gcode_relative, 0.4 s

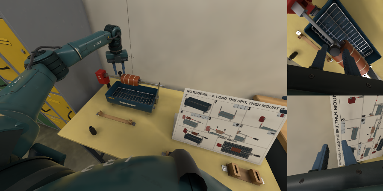R 429 -320 361, 75 14 -65, -63 -13 -76, 30. L 590 334 259, -1 0 -100, 56 -83 -1, 35. Base. Head 18 44. Camera 107 25 593, 68 22 -69, 31 -95 0

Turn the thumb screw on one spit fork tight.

T2 G91 G1 X0.3 Y0.3 Z0.5 A0.0 B-0.3 C51.3 S35.2
